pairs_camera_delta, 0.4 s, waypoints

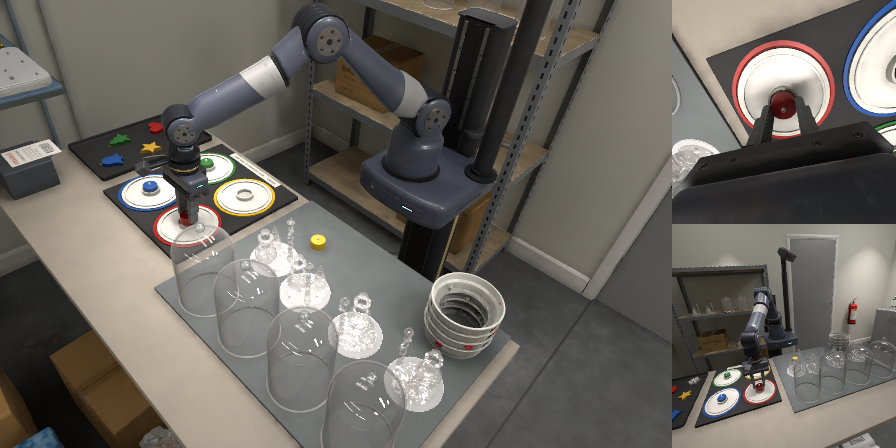R -343 -25 1084, -13 78 61, -72 -50 48, 33. Base. Camera 763, 8 -75 -65

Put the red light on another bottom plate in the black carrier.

position x=-2 y=+7 z=+2 rotation rx=+2.8 ry=+2.0 rz=-1.9 grip=-33 | base forward=+0 left=+0 turn_left=+0.0
